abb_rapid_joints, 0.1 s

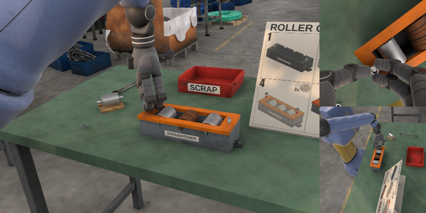R joints 132 27 -123 123 -60 25 -64, 621 -92 922, 0 0 -100, -42 -91 0, 2, tips 0 -14 158, 15 11 160, -15 10 159. Torso joints 515. Base. Camera 63 -713 1306, 63 65 -42, 69 -72 -8
MoveAbsJ [132.2,27.1,-123.3,123.1,-60.1,24.7,-63.7], vmax, fine, tool0;
g_MoveTo 2.4;
Set_thumb [0.0,-14.3,158.0];
Set_index [15.2,11.3,160.3];
Set_middle [-15.2,9.9,159.3];
Set_torso [514.8];
Set_base [0.0,0.0,0.0];

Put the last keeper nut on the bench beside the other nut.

MoveAbsJ [133.0,26.6,-124.7,123.0,-58.7,25.0,-88.1], vmax, fine, tool0;
g_MoveTo 0.0;
Set_thumb [0.0,-10.9,156.6];
Set_index [15.2,5.5,157.5];
Set_middle [-15.2,7.0,158.4];
Set_base [0.1,0.0,0.0];
